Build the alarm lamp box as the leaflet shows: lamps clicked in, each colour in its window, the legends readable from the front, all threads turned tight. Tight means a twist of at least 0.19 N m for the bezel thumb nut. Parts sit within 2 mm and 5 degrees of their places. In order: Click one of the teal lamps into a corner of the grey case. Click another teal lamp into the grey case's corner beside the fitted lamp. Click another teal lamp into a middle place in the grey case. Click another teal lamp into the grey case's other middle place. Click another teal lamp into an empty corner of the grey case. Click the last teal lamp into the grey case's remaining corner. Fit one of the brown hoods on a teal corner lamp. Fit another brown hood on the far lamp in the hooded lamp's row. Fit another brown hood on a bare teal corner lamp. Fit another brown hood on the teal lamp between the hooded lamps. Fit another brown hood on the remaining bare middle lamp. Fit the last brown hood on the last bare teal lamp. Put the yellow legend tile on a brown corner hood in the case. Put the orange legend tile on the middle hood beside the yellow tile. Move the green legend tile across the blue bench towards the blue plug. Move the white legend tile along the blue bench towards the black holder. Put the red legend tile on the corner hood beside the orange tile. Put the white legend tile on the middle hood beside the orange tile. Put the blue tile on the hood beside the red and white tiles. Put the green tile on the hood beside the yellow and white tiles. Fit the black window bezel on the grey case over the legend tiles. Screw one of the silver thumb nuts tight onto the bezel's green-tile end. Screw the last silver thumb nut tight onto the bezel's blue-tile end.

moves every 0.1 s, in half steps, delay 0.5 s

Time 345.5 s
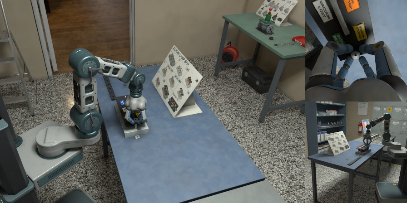C537 R485739526500600500583500445030t500475657i524500657m500524657r476500657e437636487

R500500500500388500500
R500500500500388500500
R500500500500386500500
R500500500500386500500
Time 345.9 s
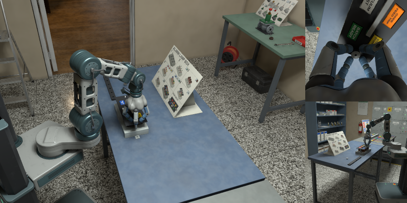C537 R485739526500600500597500524031t500475657i524500657m500525657r475500657e439636485

R500500500500386500500
R500498500500386500500
R500498500500388500500
R499500498500388500500
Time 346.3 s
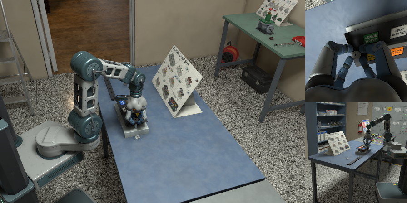C537 R486739526500600500548500588031t500475657i524500657m500525657r475500657e441637483

R500500500500386500500
R500500500502386499500
R500500500502386499500
R500500500501388497500
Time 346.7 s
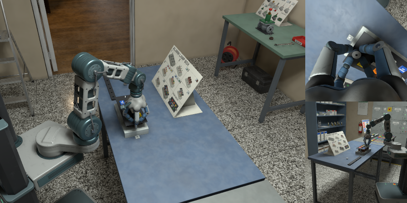C537 R486739526500600500468500595031t500475657i524500657m500525657r475500657e442637482

R500500500499388498500
R500500500500386500500
R500500500500386500500
R500500500500412500500
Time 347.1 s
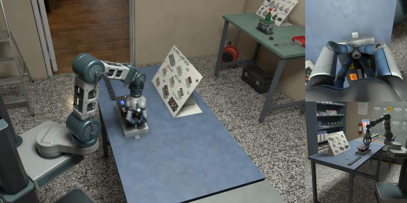C537 R486739526499600500408499539031t500475657i524500657m500525657r475500657e443638480

R500500500500456500500
R500500500
hold
hold
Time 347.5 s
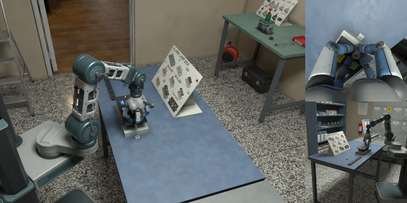C537 R486739526500600500409500459031t500475657i524500657m500525657r475500657e443638480

Rt500504500i496500500m500496500r504500500
R500500500500504500500
R500500500500508500500t500504500m500496500r504500500
R500500500500516500500t500504500i496500500m500495500r505500500e501504493
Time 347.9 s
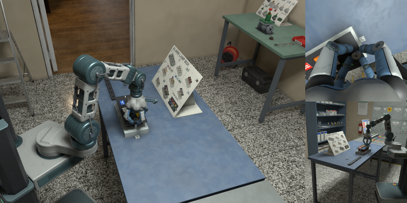C537 R486739526500600500419500442031t500475657i524500657m500525657r475500657e443638480

R500500500500550500500t500504500i496500500m500495500r499500500
R500500500500590500500t500504500i496500500m500501500r499500500
R500500500500610500500t500503498i495500498m500494497r508500497
R500500500500612500500t500507496i489500494m500486493r515500494
R500500500500614500500t500510494i482500490m500479490r520500491
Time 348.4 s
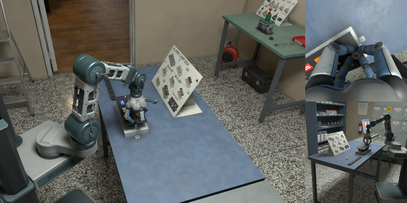C537 R485739526500600500416500445024t500480657i521500657m500522657r479500657e444638479

R500500500500614500500m500481490r518500491
R500500500500614500500i483500491r517500491
R501498502500614500500
R501498502498614501500
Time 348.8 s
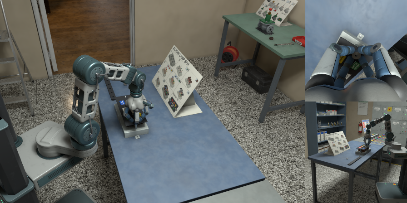C537 R486739526500600500400500506021t500481657i519500658m500521658r480500657e443638479

R501498502501614502500
R503498501500614500500e501498502
R503498501500614500500
R503498501500614500500
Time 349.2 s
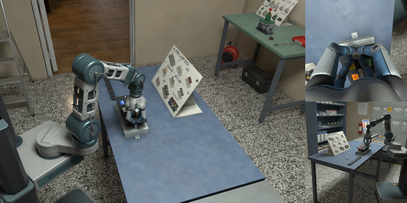C537 R485739526500600500437500578019t500482656i519500657m500520657r481500657e442637481

R503498501500614500500
R503498501500614500500
R503498501500614500500
R504498500500614500500
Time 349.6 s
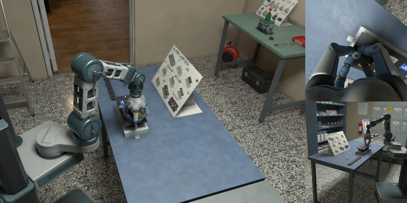C537 R485739526500600500516500599019t500482656i519500657m500520657r481500657e442637482

R504498500500614500500
R504498500500614500500
R504498500500614500500i483500490m501483491r516500492
R504498500500614500500m501483491e493500508
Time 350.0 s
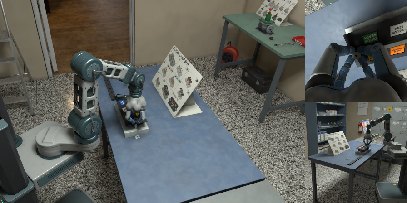C537 R485739526500600500583500555019t500482656i519500657m500520657r481500657e440636484

R504498498500614500500m501483491
R504498498499614498500m501483491
R504498498499614498500i483500491m502483491
R504498498500614500500m502483491
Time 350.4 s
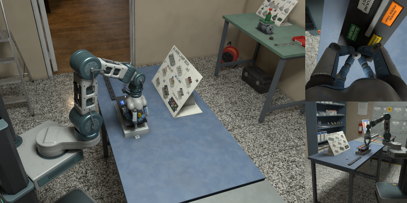C537 R485739526499600500597501476019t500482657i519500657m500520657r481500657e438636487

R504498498500614500500m502483491e491498513
R502498499500614500500m502483491
R502498499499606498500m502483491
R502498499499568498500m502483491
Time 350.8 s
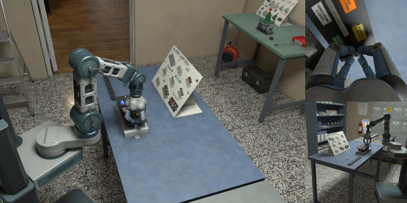C537 R485739526500600500547500412019t500482656i518500656m500520657r481500657e436636490

Rm502483491r517500491
R501498497500504500500t500508497i486500493m502485493r514500493
Rt500509496i484500492m502483492r516500492
Rt500510495i484500491m502483491r517500491
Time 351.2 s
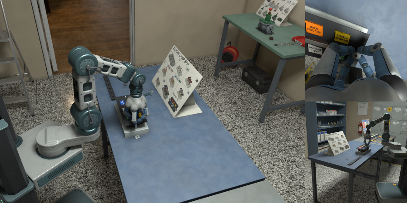C537 R485739526499600501467500405019t500482656i518500656m500520657r481500657e434636493

R502498499500498500500t500505498i491500496m501491496r509500496
R502498499500496500500t500500499i500500499m500500499r501500500
R501498497500494500500t500498500i502500500m500502500r498500500
R501500497500492500500t500496500i504500500m500504500r496500500
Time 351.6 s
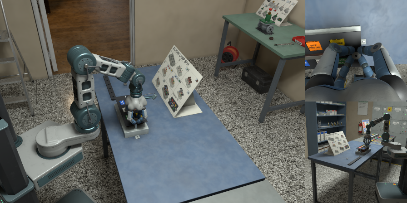C537 R485739526500600500448500414019t500482657i518500657m500520657r481500657e433636494

R499500498500468500500
R500500500499426498500m500502500
R500500500499396498500t500499500
R500500500500388500500t500498500i502500500r499500500e515502477
R500500500500388500500
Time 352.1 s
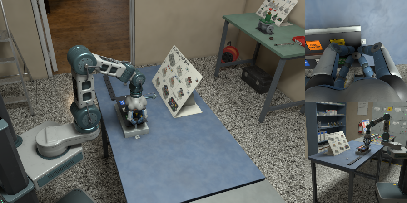C537 R486739526500600501451500413023t500480657i520500657m500522657r478500658e433636493

R500500500500386500500
R500500500500386500500
R500500500500386500500t500499501i501500501m500501500
R500500500501386502500
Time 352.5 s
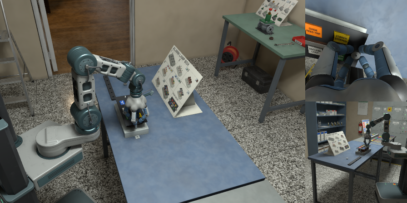C537 R486739526500600500504500400028t500477657i523500657m500524657r476500658e435636490

R500500500500386500500
R500500500500388500500
R500500500500388500500
R500500500500386500500
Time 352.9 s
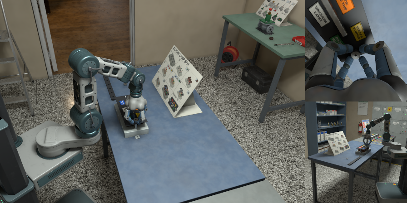C537 R486739526500600500577500436030t500476657i524500657m500524657r476500658e437636487

R500500500500386500500
R500500500500388500500
R500500500500388500500
R500500500500386500500
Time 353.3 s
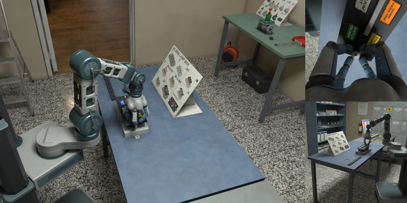C537 R485739526500600500599500513031t500475658i525500658m500525657r476500658e439637485

R500500500500386500500
R500500500500386500500
R500500500500386500500
R500500500500386500500
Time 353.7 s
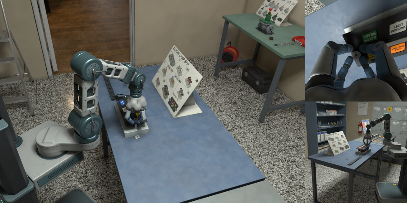C537 R486739526500600500557500582031t500475658i525500658m500525657r476500658e441637483

R500500500502386499500
R500500500502388499500
R500500500500388500500
R500500500499386498500
